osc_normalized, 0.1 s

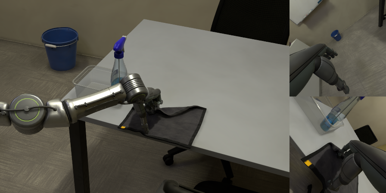R 606 -915 770, 13 -24 -96, 97 23 7, 70, tips 19 -9 145, 18 106 149, 8 52 88, -12 48 78, -25 46 71. L 729 265 758, 0 0 -100, -100 0 0, 114, tips 18 13 147, 25 -124 148, 5 -124 149, -15 -125 145, -33 -123 122. Camera -574 -1288 1694, 79 26 -56, 33 -94 2

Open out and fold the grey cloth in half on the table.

[0.007, 0.001, 0.000, -0.008, 0.003, 0.005, -0.54, 0.000, -0.017, 0.000, 0.001, 0.034, -0.005, 0.000, 0.000, 0.000, 0.000, 0.000, 0.000, 0.000, 0.000, 0.000, 0.000, 0.000, 0.000, 0.000, 0.000, 0.000, -1.00, 0.000, 0.000, 0.000, 0.000, 0.000, 0.000, 0.000, 0.000, 0.000, 0.000, 0.000, 0.000, 0.000, 0.000, 0.000]
